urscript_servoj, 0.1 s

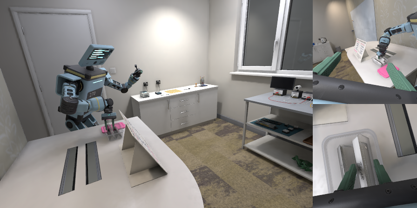R joints 92 58 -95 128 -130 100 127, 388 -327 74, 15 -42 -89, -81 -57 13, 42. L joints 56 48 4 105 -50 80 -67, 458 275 423, 13 -99 -7, -92 -9 -39, 110. Torso joints 427. Base. Camera 990 -1346 580, -19 94 -29, 98 18 -8
servoj([1.6096, 1.0092, -1.6609, 2.2357, -2.2737, 1.7535, 2.2092]) # right
rq_move(158) # right
servoj([0.9717, 0.8385, 0.0765, 1.8241, -0.8786, 1.3911, -1.1707]) # left
rq_move(0) # left
set_torso([0.427])
set_base([0.000, 0.000, 0.0000])

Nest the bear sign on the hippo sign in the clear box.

servoj([1.5647, 0.9926, -1.6805, 2.1999, -2.3254, 1.7175, 2.2174]) # right
rq_move(164) # right
set_base([0.000, 0.000, 0.0001])
